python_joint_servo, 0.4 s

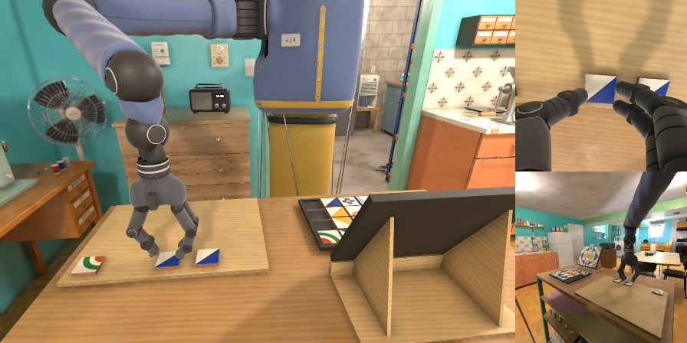R joints 90 43 -109 97 -71 -3 40, 769 -285 906, 0 0 -100, -25 97 0, 38, tips 0 -31 177, 15 29 178, -15 29 178. Torso joints 818. Camera 1231 0 1296, -91 -15 -39, -16 99 -2
arm.servo_j([1.569, 0.746, -1.908, 1.701, -1.237, -0.055, 0.695])
arm.gripper.move(0.038)
arm.move_thumb(0.000, -0.031, 0.177)
arm.move_index(0.015, 0.029, 0.178)
arm.move_middle(-0.015, 0.029, 0.178)
torso.move(0.818)

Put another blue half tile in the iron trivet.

arm.servo_j([1.548, 0.742, -1.910, 1.689, -1.221, -0.069, 0.686])
arm.gripper.move(0.037)
arm.move_thumb(0.000, -0.030, 0.176)
